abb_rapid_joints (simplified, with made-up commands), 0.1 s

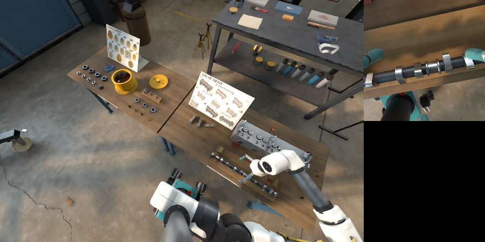R joints 105 78 -100 128 -89 90 7, 360 -288 114, 1 -1 -100, -74 -67 0, 139, tips 0 -76 200, 66 38 200, -66 38 200. Torso joints 308. Base. Camera 91 19 1013, 39 21 -90, 46 -89 -1
MoveAbsJ [104.7,78.1,-99.6,128.0,-88.9,89.6,7.4], v10, fine, tool0;
g_MoveTo 139.5;
Set_thumb [0.0,-75.7,199.9];
Set_index [66.1,38.2,199.7];
Set_middle [-66.1,38.2,199.8];
Set_torso [308.1];
Set_base [0.0,0.0,0.0];

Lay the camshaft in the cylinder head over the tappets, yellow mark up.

MoveAbsJ [102.2,78.0,-100.6,129.6,-90.8,86.7,10.2], v200, fine, tool0;
g_MoveTo 140.0;
Set_thumb [0.0,-75.9,199.8];
Set_index [66.4,38.3,199.7];
Set_middle [-66.5,38.3,199.8];
